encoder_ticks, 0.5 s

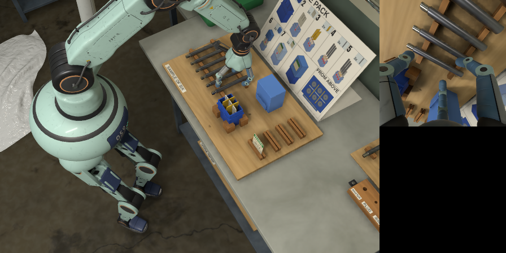R joints -35 40 96 -3 44 -10, 391 303 867, -10 -3 -99, 67 74 -9, 80, tips 0 -68 145, 33 19 148, -33 19 148. Torso joints 286. Base. Camera 619 -594 2067, -22 47 -86, 94 34 -6
1647,2502,3144,2015,2544,1929,80,0,-68,145,33,19,148,-33,19,148,286,0,0,2048

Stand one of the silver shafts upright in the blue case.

1647,2502,3144,2015,2544,1929,66,0,-76,145,20,12,147,-19,12,147,286,0,0,2048
